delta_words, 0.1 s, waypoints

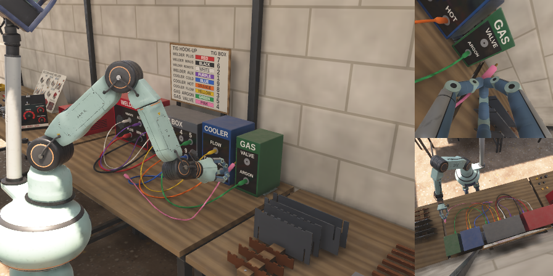R 72 601 1343, 69 32 65, 71 -47 -52, 0, tips 0 -8 144, 5 3 144, -8 4 145. Base. Camera 782, 0 33 94, 100 -1 0

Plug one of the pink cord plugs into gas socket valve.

R right 4 down 4 away 42 tipnear 2 ccw 4 tipleft 2t500505497i495497497m508495495 B500501500
